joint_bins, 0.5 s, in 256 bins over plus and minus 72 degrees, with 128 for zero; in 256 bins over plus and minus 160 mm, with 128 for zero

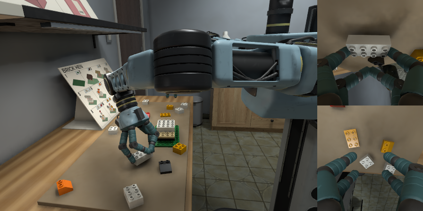R joints 108 60 -101 120 -80 89 -37, 407 -210 909, 0 0 -100, 12 -99 0, 44, tips 19 -30 131, 19 30 131, -19 30 130, -19 -29 131. L joints 100 35 -111 89 -73 104 -72, 425 222 852, -41 29 -86, -56 -83 -1, 56, tips 18 34 130, 19 -38 131, -19 -5 123, -19 4 123. Torso joints 598. Base. Camera 285 691 1157, 19 -93 -32, -98 -19 -4

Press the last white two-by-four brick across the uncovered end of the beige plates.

128 128 128 128 128 128 128 100 128 128 128 128 128 128 128 128 128 128 128 128 126 125 128 124 127 127 127 93 129 129 129 128 128 129 128 128 129 128 129 129 128 128 128 128
